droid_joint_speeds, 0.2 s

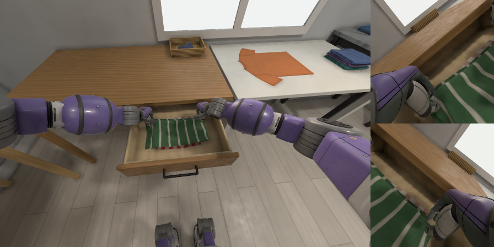R joints 80 38 -77 88 26 -51 57, 591 -136 722, 4 0 -100, 99 14 4, 17, tips 15 32 123, 21 62 125, 4 66 126, -14 68 123. L joints 109 34 -122 88 29 -38 89, 589 139 722, 4 0 -100, -99 14 -4, 17, tips 16 -31 124, 21 -62 126, 4 -64 125, -14 -65 123. Torso joints 391. Base. Head -6 54. Camera 172 -8 1261, 59 -6 -81, -10 -99 0

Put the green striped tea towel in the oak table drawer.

[-0.01, 0.00, 0.01, 0.01, -0.06, 0.01, 0.03, 0.55, 0.002, -0.005, -0.003, 0.002, 0.016, -0.001, 0.008, 0.008, 0.000, 0.002, -0.007, -0.006, -0.06, 0.04, 0.06, 0.03, -0.18, -0.04, 0.09, 0.56, -0.003, 0.000, -0.004, -0.001, -0.008, -0.005, 0.004, -0.024, -0.003, 0.007, -0.012, -0.001, 0.000, 0.000, 0.000, 0.00, 0.00, 0.00]
